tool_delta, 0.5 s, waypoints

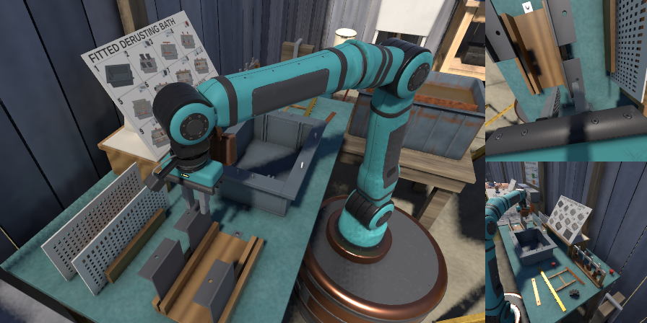R -95 482 425, 0 100 0, -91 0 41, 25. Base. Camera 639, 0 65 76, 100 0 0

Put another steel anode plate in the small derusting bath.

R500500526 B500500500
